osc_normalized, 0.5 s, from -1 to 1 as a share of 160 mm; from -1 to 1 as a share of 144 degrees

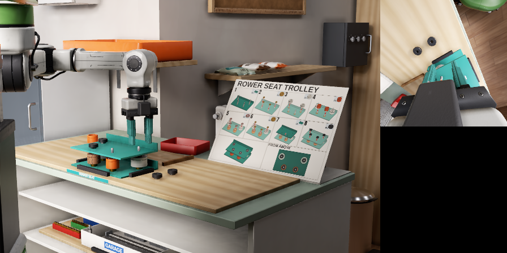R 560 -318 120, 0 0 -100, -36 93 0, 40. Base. Camera -1092 -309 449, 98 -9 -17, -9 -100 0

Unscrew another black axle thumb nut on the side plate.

[0.514, 0.640, -0.016, -0.001, 0.000, -0.230, 0.09, 0.000, 0.000, 0.000]
